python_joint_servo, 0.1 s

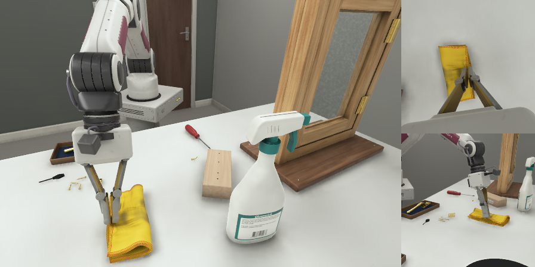R joints 63 53 61 -1 47 -14, 360 -666 897, 14 -29 -95, -76 -65 8, 2. Camera 626 -905 1265, -28 83 -49, 94 33 3
arm.servo_j([1.097, 0.923, 1.071, -0.009, 0.825, -0.242])
arm.gripper.move(0.002)

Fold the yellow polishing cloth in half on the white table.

arm.servo_j([1.096, 0.921, 1.076, -0.011, 0.820, -0.240])
arm.gripper.move(0.042)
